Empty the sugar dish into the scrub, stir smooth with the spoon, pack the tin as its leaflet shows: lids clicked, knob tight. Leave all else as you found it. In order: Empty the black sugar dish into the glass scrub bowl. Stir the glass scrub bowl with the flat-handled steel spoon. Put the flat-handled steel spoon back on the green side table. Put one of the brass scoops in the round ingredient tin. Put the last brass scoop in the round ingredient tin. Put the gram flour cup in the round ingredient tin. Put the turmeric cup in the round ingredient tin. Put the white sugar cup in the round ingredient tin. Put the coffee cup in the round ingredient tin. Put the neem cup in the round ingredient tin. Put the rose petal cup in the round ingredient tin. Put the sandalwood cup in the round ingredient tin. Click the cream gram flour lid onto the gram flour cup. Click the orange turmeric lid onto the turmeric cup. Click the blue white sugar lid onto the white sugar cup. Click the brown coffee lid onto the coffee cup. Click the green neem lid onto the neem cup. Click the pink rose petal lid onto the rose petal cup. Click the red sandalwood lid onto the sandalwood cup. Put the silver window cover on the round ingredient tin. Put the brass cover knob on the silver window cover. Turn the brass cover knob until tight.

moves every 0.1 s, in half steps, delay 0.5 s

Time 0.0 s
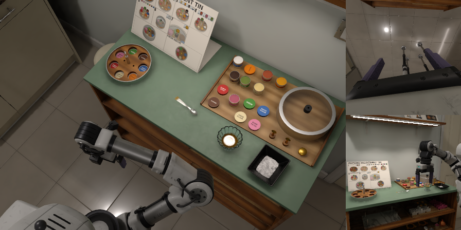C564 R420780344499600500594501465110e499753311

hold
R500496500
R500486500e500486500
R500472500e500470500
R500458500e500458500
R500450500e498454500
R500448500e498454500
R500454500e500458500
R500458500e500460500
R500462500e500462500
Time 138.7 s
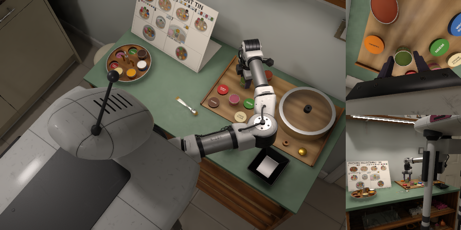C564 R554820444500600500516500401048e550751355

R462416508500494500500
R435422516500488500500
R412446523500482500500
R399470525500480500500
R391488528500480500500
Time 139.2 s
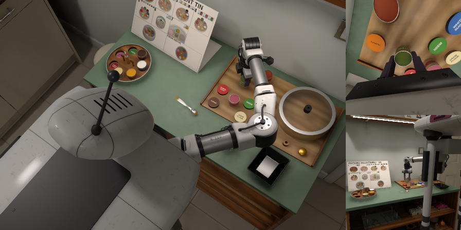C564 R553816444500600500517500401043e550750355

R390494530500480500500
R390498532500480502500
R392500532500480502500
R392500534500480500500
R391500536500480500500
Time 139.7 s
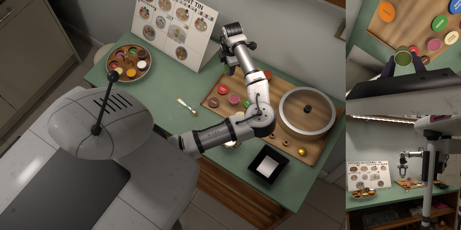C564 R533801450501600500530500405043e548741360

R393500538502480500500
R395500540502480502500
R394500542500478502500
R394500544500478500500
R396500547500480500500
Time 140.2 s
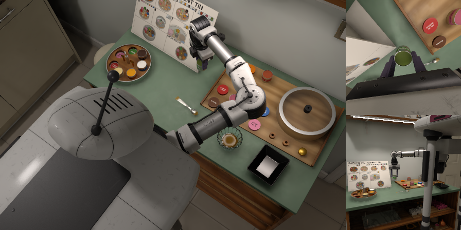C564 R504801458501600500547499412043e542740375

R397500549500480500500
R399500551502480500500
R399500551502480500500
R401500554500480500500
R400502556500480500500
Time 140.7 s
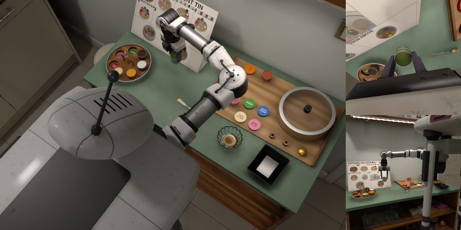C564 R476801470500600500563500422043e530740395

R402506558502480500500
R404514556502480500500
R411532553502480500500
R422550545502484500500
R451562529502490500500
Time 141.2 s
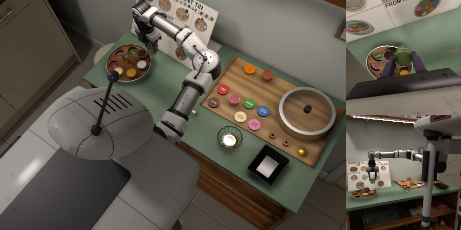C564 R449801484500600499576499435043e510742413

R478558515
R497538506500498500500
hold
hold
hold
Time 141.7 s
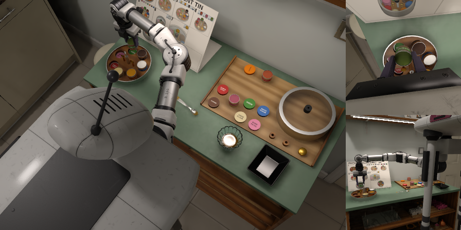C564 R426809497500600500585500448043e484747425

R500500500
hold
R498504500
R498510500
R500516500
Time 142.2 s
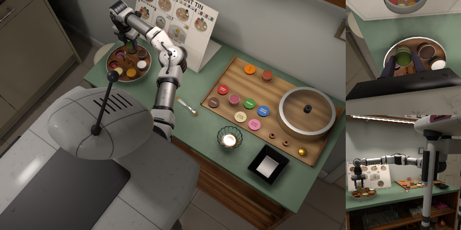C564 R425815498500600500586500449043e480752426

R500518500
R500518500
R500518500502500500510
R500512500502500500507
R500504500
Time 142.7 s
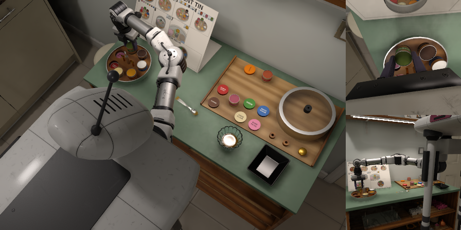C564 R425817498500600500586500449043e479752426

hold
hold
hold
R502494498
R507466497500502500500
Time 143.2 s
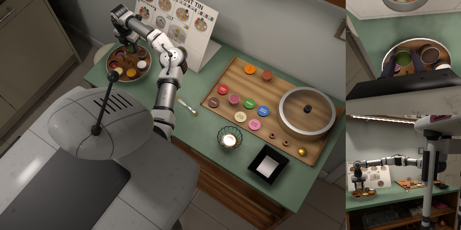C564 R425820498500600500586500449043e480754426

R519436493500506500503
R548428479500514500500
R576442465500522500500
R598462456500526500500
R605478451498528500500
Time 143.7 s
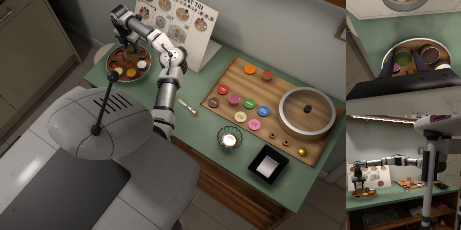C564 R425820498500600500586500449050e480754426

R605488451498530502500
R605496451498530502500
R605500449500530500500
R605500447500530500500
R604498445498530500500
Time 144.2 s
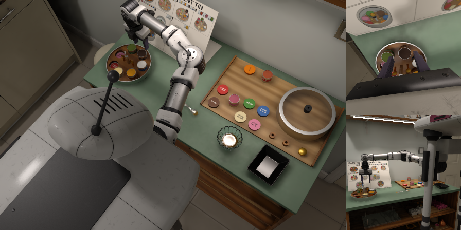C564 R442805490500600501577500436053e496745421

R602500443498530500500e572502428
R598500440498530500500e569502422
R599500438500528500500e563496417
R597500436500528500500
R595500432498530500500
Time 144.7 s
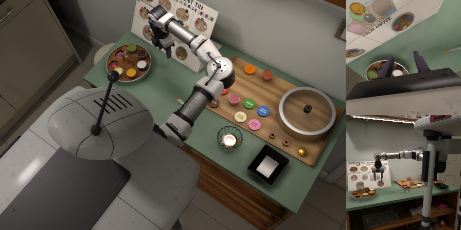C564 R470804476500600501556501417053e521742405

R592500431498530500500
R590500429500530500500
R588500427500530500500
R588500425500530500500
R588504425498528500500
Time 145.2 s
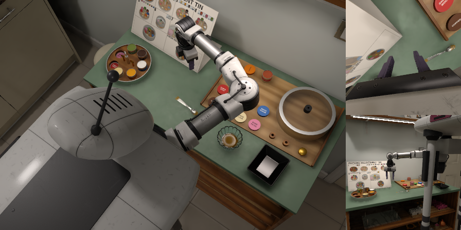C564 R496804460500600501533501406053e538741383

R586508424498528500500
R584514426498528500500
R580524429500528500500
R563536445500522500500
R542540464500514500500
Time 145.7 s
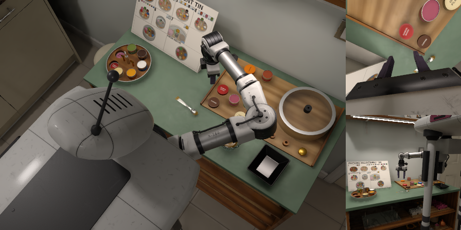C564 R519805441500600501506501400053e548740358

R519528483
hold
hold
hold
R500516500
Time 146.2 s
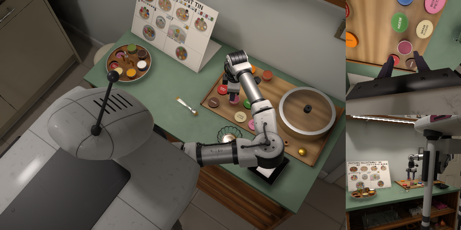C564 R539811423500600500483500401053e551741335

R500530500
R498536500
R500532500
R500520500
hold
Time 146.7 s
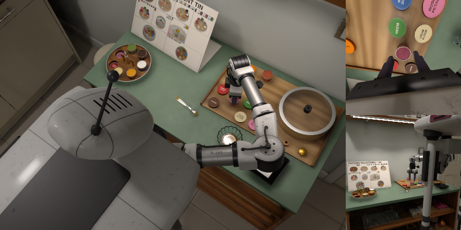C564 R540813422500600500482500402053e551743333

R500500500
R500500500500500500478
hold
hold
hold
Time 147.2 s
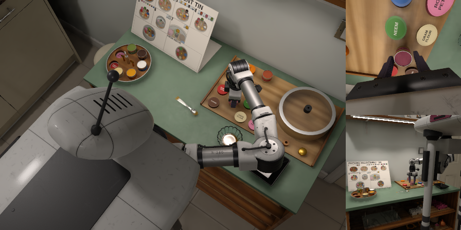C564 R540821422500600500482500402053e551747334

hold
hold
R500494500
R500462500
R498424502
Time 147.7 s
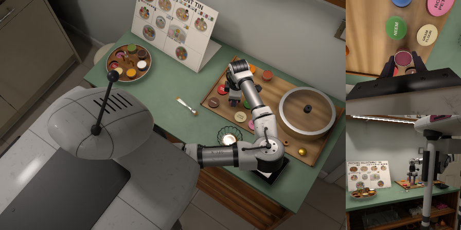C564 R540821422500600500482500402043e551747334

R491398503
R485390506498502500500
R472394510
R457404518
R431432526500502500500
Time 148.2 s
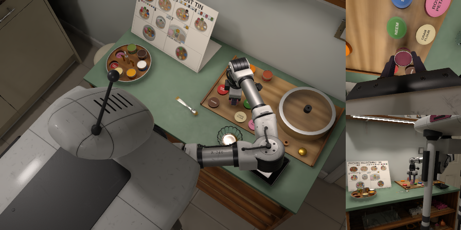C564 R540815422500600500482500402043e551745333

R412462535500504500500
R399486541500504500500
R394496542500504500500
R394500544
R396500545500504500500
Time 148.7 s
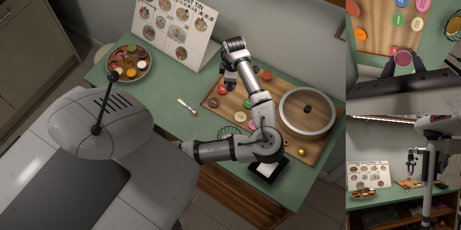C564 R533789425500600500481500402043e549731335

R396500547e480510592
R395500549502504502500e479528596
R397500551502504502500e469518596
R399500551500504500500e455500596
R399500553500504500500
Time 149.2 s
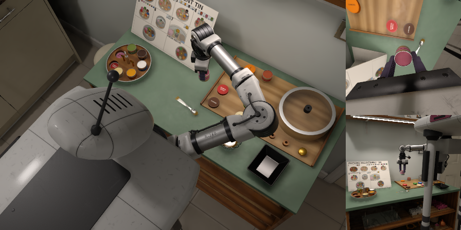C564 R506786436501600500478500402043e545725353

R398500555502504500500
R400500556502504500500
R402500556
R402500558500504500500
R402500560
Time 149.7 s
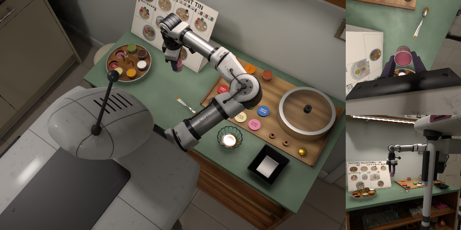C564 R478786449500600499474499403043e538727378

R403500562502504500500
R403500562502504500500
R405500564502504500500
R405502566502504500500
R407504567502504500500
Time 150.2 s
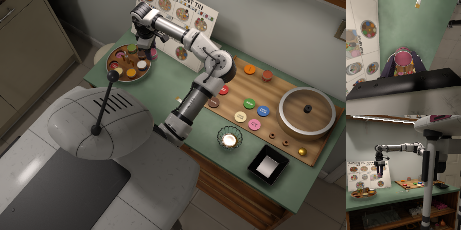C564 R452786464500600499471499404043e520727401

R411512565
R424540557502502500500
R440572545502502500500
R461598530502502500500
R479606519
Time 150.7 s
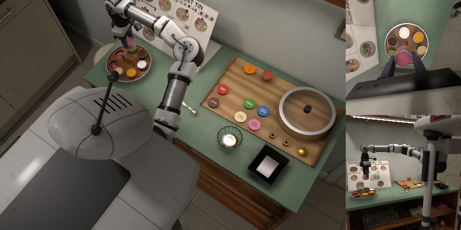C564 R427786481500600499467499406043e495730418

R491596509
R498576502
R500544500
hold
hold
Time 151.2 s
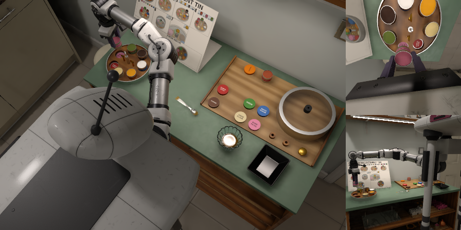C564 R411802493500600499465499406043e472740426

hold
R500504500
R498510500
R498514500
R500516500
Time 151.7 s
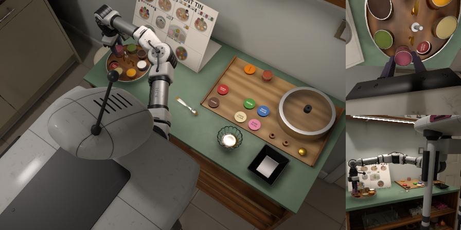C564 R410815494500600500465500406043e471748428

R500518500
R500518500500500500510
R500512500500500500508
hold
hold
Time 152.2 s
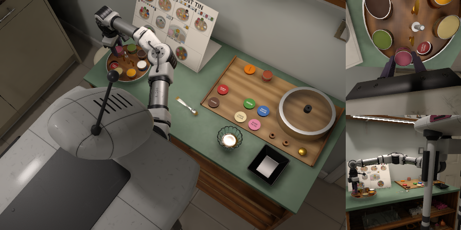C564 R410817494500600500465500406043e470749428

hold
hold
R500492500
R502462500
R506428499
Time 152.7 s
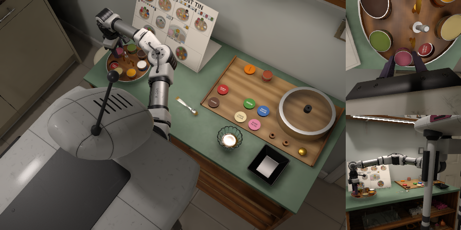C564 R410820494500600500465500406051e470751428

R525406494500500500503
R546406489
R573424483
R595450476
R607474474
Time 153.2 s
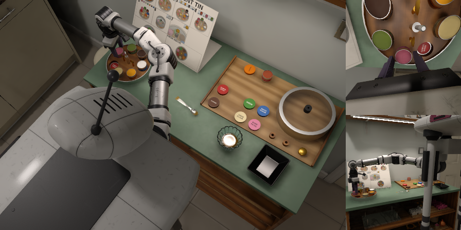C564 R410815494500600500465500406051e471749428

R611490473
R612498471
R614500471
R614500471
R614500471
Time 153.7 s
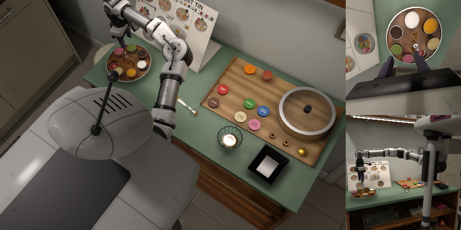C564 R427796489500600500465500406054e485737423

R611500473
R611500473
R611500473
R614500471
R614500471
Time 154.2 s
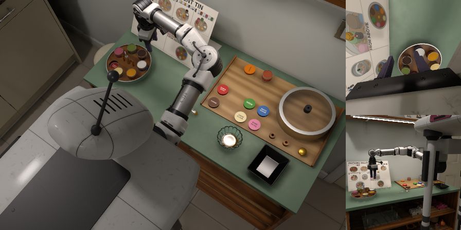C564 R457796482500600501465500406054e510734411

R612502471
R611502473
R613500473
R613500473
R614500471
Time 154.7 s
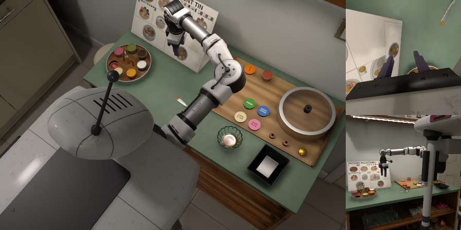C564 R486796474500600500465500406054e527734396

R612500471498500500500
R611500473
R611500473
R613500473
R614500471
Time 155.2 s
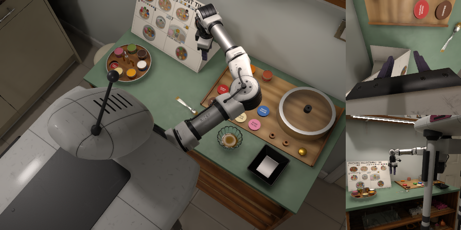C564 R516796466500600500465500406054e539735381

R611502473
R611508473
R609516474
R599540475
R582562480
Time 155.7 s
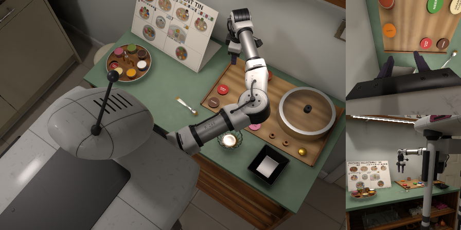C564 R546796459500600500465500406054e544737369

R552576488
R525572496
R506546499
hold
hold
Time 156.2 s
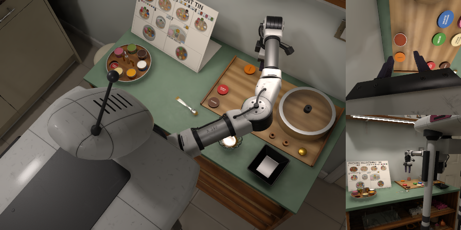C564 R574802451500600500465500406054e547741365

hold
R500514500
R498528500500500502500
R498534500
R498530502
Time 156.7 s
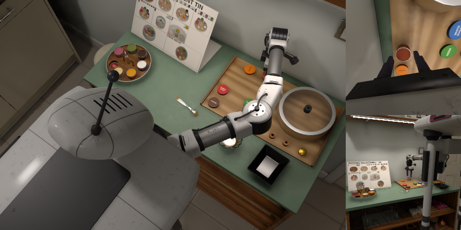C564 R579813450500600500465500406054e547749366

R500518500
R500506500
hold
R500500500500500500477
hold
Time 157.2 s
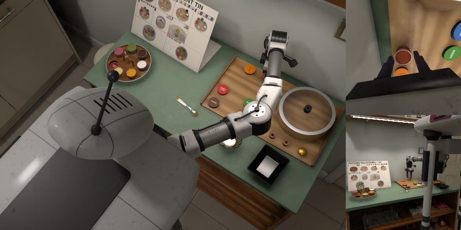C564 R579819450500600500465500406054e547751366

hold
hold
hold
hold
R498494500
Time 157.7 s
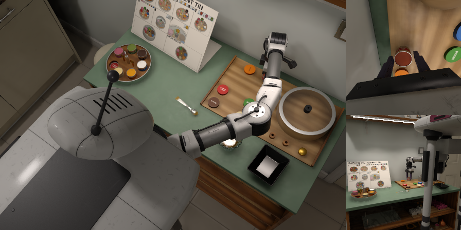C564 R579820450500600500465499406054e547752366

R496464499
R490428498
R469408493
R445410490
R422428484500502500500
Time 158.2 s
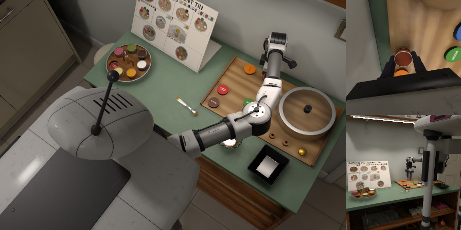C564 R579820450500600499465499406043e547752366

R404448481
R394470478
R390484477
R386494478
R384498480
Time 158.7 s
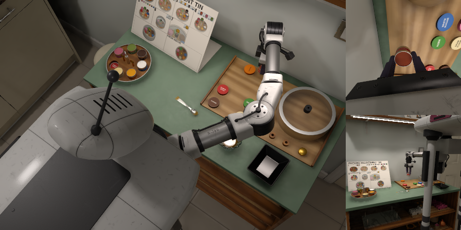C564 R570801449500600500465500406043e548743362

R385498484
R387500487
R384500492
R383500496e487478530
R385500501e484478540
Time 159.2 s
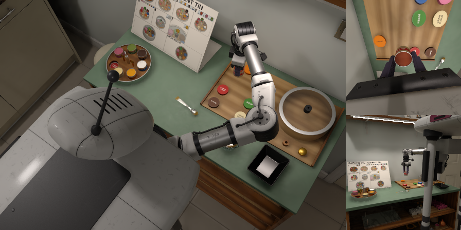C564 R542796443500600500465500406043e548735354

R386500503e483486548
R388498507
R387500511502498500500
R386500517
R387500521
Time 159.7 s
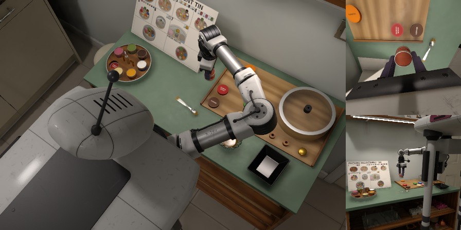C564 R512796441500600499464500407043e546730357

R389500525
R390500530
R392500534
R393500536
R395500540
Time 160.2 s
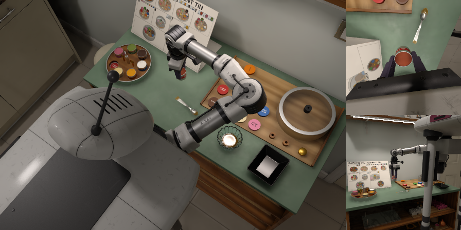C564 R482796445500600500465500406043e540727373

R396500545
R397500549
R397500551
R399502553
R400506556
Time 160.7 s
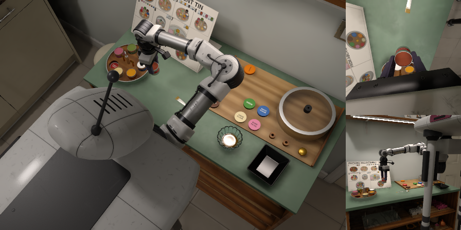C564 R453796453500600500465500406043e525726395

R404518556
R407530553
R418552546
R431570538
R460576524
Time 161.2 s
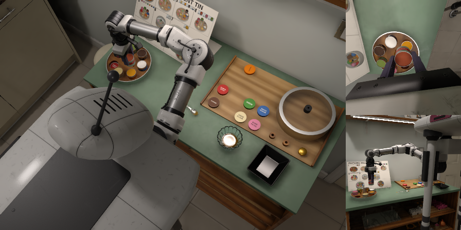C564 R426796466500600499465499406043e502729414

R484566512
R497540504
hold
hold
hold
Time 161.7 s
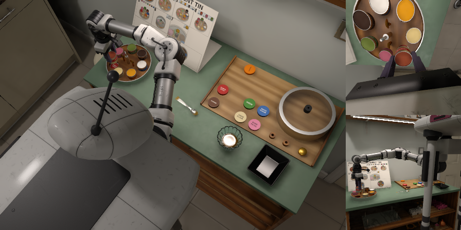C564 R404808478500600499465499406043e478738425

R502504500
R502510500
R500516500
R500518500
R500518500
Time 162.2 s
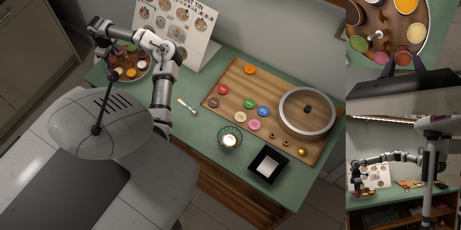C564 R403815479499600500465500406043e476743426

R500516500500500498510
R500510500500500498508
hold
hold
R500496500
